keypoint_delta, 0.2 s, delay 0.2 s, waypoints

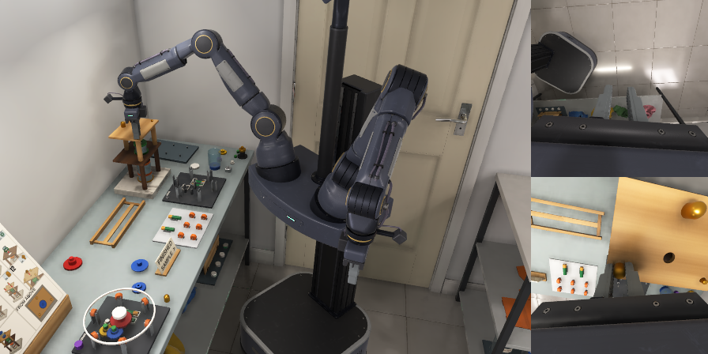R -474 882 1594, -1 100 0, -6 0 100, 17. L 229 839 828, 1 100 0, -35 0 -94, 22. Base. Camera 1165, 1 56 83, 100 -2 0

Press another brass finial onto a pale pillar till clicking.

R499506500503500490502500510 L500501500502499499501499499 B500500499
